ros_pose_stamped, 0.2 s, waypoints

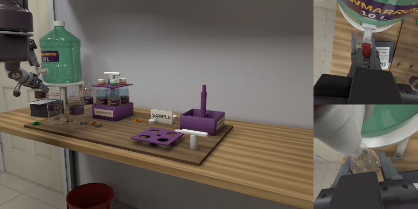R 645 141 122, 86 1 -51, -7 -99 -13, 59. L 601 140 264, 34 -11 -93, -29 -96 1, 17. Base. Camera -576 -764 315, 96 20 -20, 20 -98 0
right_pose: {position: {x: 0.6454, y: 0.1406, z: 0.1218}, orientation: {x: -0.867, y: 0.062, z: -0.493, w: 0.039}}
right_gripper: {position: 0.0588}
left_pose: {position: {x: 0.6006, y: 0.1399, z: 0.2641}, orientation: {x: 0.973, y: -0.143, z: 0.178, w: 0.029}}
left_gripper: {position: 0.0170}
base: {forward: 0.0000, left: 0.0000, turn_left: 0.000}

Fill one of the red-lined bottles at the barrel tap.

right_pose: {position: {x: 0.6450, y: 0.1406, z: 0.1225}, orientation: {x: -0.866, y: 0.062, z: -0.494, w: 0.040}}
right_gripper: {position: 0.0556}
left_pose: {position: {x: 0.6085, y: 0.1377, z: 0.2744}, orientation: {x: 0.972, y: -0.144, z: 0.185, w: 0.029}}
left_gripper: {position: 0.0150}
base: {forward: -0.0001, left: 0.0000, turn_left: 0.000}
